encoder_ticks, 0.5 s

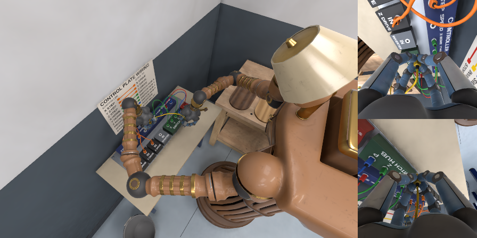R joints 51 59 -93 134 54 -95 -19, 532 -74 134, 22 19 -96, -11 98 17, 9, tips 0 -14 177, 14 0 178, 1 14 178, -14 1 178. L joints 34 77 -82 88 92 -88 -101, 723 75 194, -12 -27 -96, 88 41 -23, 9, tips 0 14 177, 14 0 178, 0 -15 177, -15 0 178. Torso joints 393. Base. Camera 230 510 1221, 28 -46 -84, -86 -50 -1
2625,2716,994,3567,2664,962,1837,9,0,-14,177,14,0,178,1,14,178,-14,1,178,2435,2926,1112,3047,3090,1041,898,9,0,14,177,14,0,178,0,-15,177,-15,0,178,393,0,0,2048

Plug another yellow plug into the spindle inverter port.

2537,2718,1051,3466,2680,923,1925,0,0,14,157,-27,0,143,-1,-28,145,26,-1,145,2367,2909,1068,2880,3038,1075,756,0,3,-15,156,-30,1,139,-5,21,151,26,3,145,393,0,0,2048
